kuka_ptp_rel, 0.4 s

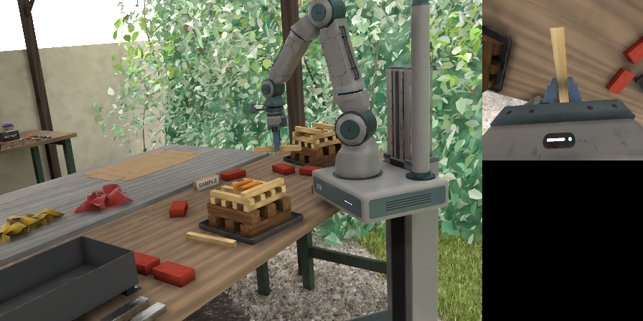R joints 50 7 -11 133 2 40 -32, 226 -295 183, -1 0 -100, -50 -87 0, 19. Torso joints 549. Base. Camera 878 1402 585, -28 -93 -24, -95 30 -9

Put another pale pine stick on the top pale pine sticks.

PTP_REL {A1 -7.46, A2 0.82, A3 6.57, A4 -2.07, A5 -1.22, A6 1.25, A7 -1.63}
GRIP(12.0)
